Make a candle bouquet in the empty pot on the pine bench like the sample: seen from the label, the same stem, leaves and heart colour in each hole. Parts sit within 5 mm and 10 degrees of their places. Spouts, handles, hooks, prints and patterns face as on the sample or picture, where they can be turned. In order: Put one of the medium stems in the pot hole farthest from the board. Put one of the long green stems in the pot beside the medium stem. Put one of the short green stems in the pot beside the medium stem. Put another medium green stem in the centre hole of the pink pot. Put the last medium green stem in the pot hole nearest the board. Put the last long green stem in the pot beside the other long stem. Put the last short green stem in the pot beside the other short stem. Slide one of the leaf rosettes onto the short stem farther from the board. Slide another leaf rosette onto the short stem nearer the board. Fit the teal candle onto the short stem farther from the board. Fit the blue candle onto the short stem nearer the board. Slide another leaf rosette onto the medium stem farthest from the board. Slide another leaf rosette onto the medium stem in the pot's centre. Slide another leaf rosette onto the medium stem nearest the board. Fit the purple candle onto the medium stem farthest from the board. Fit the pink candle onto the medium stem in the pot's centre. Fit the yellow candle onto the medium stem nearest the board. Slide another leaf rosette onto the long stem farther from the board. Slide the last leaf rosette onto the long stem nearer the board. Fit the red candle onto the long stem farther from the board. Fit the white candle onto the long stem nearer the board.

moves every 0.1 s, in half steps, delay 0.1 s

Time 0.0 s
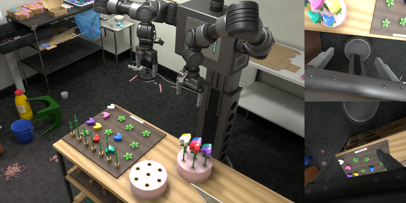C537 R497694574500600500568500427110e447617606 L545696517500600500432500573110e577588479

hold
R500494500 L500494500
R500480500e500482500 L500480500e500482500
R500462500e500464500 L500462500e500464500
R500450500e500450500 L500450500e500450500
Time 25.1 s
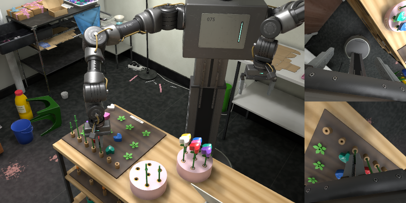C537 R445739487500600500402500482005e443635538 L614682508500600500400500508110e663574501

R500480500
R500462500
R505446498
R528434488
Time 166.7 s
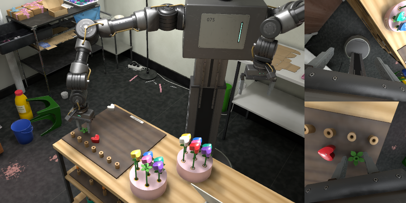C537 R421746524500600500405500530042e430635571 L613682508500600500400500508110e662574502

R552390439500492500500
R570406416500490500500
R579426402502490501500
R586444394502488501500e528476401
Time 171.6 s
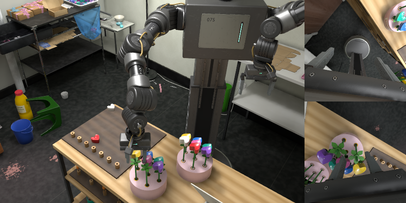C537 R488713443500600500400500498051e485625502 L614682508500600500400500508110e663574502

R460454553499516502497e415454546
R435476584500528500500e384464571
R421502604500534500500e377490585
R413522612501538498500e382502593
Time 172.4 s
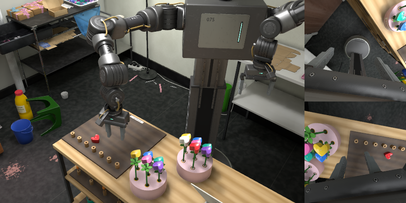C537 R463712477500600499407500536048e446620534 L614682508500600500400500508110e663574502

R416540611502538501500
R419550608502536501500
R421562602500534500500
R432582592500530500500
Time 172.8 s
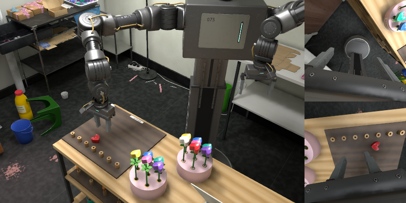C537 R447721498500600500419500558048e435626554 L613682508500600500400500508110e663574502

R443596574500526500500
R461602551500518500500
R478594530500510500500
R490572513
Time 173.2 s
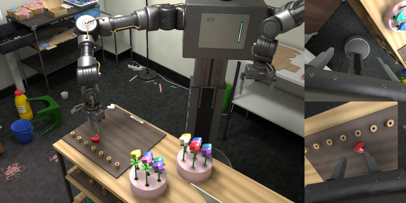C537 R436739511500600500429500570048e433635560 L614682508500600500400500508110e663574502

R496548505
R500524500
hold
hold
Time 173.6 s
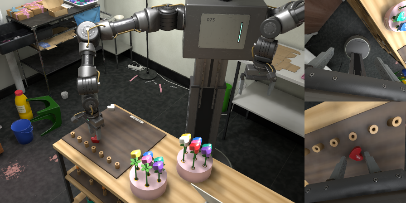C537 R436748512500600500429500571048e433638558 L614682508500600500400500508110e663574502

hold
hold
R500520500
R501538503500502500500
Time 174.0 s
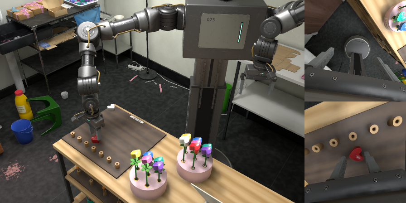C537 R436749512500600500429500571048e434638558 L614682508500600500400500508110e663574502

R501538503
R502522501
R501510498
hold
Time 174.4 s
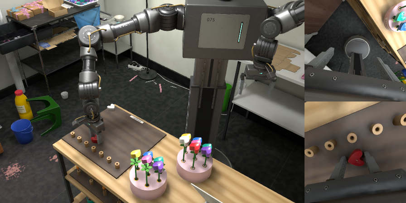C537 R436755512500600500430500571048e435641556 L614682508500600500400500508110e663574502

hold
R499498502500500500483
hold
R500500500
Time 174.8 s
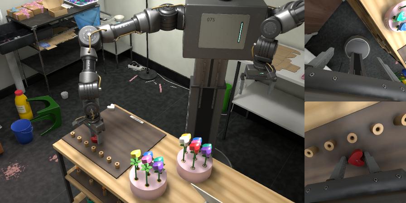C537 R436754512500600500430500571038e435641556 L614682508500600500400500508110e663574502

hold
hold
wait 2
R502482501
R503462499500498500500
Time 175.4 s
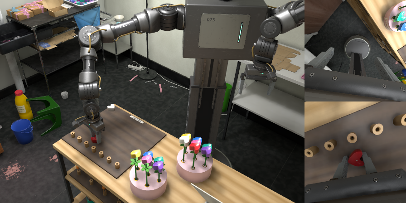C537 R436754512500600500430500571037e434641556 L614682508500600500400500508110e663574502

R505426493500496500500
R512400485500492500500
R525382469500482500500e493448506
R540382453502472501500e504446480
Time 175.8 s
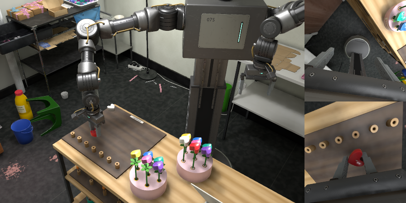C537 R438736510500600499426501567037e432633561 L614682508500600500400500508110e662574502

R557394432502458501500
R569412417502446501500
R579432402503436499500
R583450397501432498500
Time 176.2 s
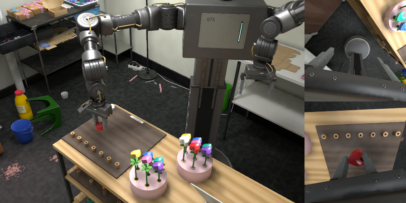C537 R450718495500600500408500538037e437625549 L614682508500600500400500508110e662574502

R588462395500428500500
R588466395500428500500
R589468393500428500500e584470395
R587468392498428499500
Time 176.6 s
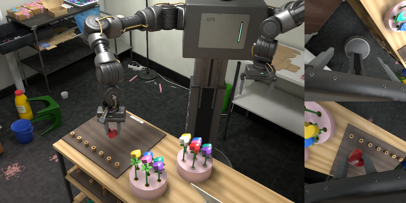C537 R467711474500600500400500491037e451620528 L614682508500600500400500508110e662574502

R588468395498428499500
R588470395500428500500
R588472395500428500500
R586478396499430502500
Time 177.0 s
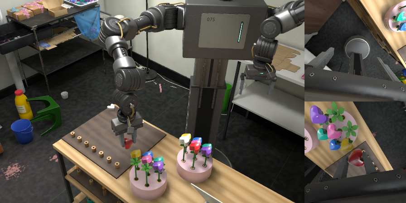C537 R485705453500600500417501445037e473615510 L614682508500600500400500508110e662574502

R574488409497440501500
R564500424498450499500
R541510450498468499500
R522518470500482500500
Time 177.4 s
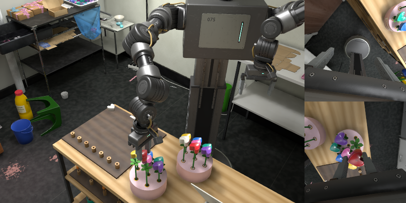C537 R498705438500600500441500419037e496618499 L614682508500600500400500508110e662574502

R506516490
hold
hold
hold
